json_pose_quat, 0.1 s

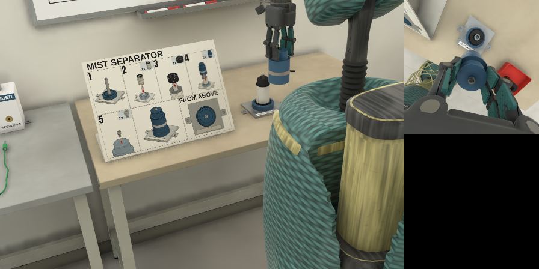R 610 -160 225, 0 0 -100, 26 -96 0, 49. Base. Camera -585 515 700, 83 -27 -49, -35 -94 -6
{"arm": {"position": [0.610, -0.160, 0.225], "rotation": [0.001, -0.991, -0.133, -0.002], "gripper": 0.049}, "base": [0.000, 0.000, 0.000]}

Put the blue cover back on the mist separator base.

{"arm": {"position": [0.646, -0.147, 0.237], "rotation": [0.000, -0.987, -0.159, -0.006], "gripper": 0.036}}
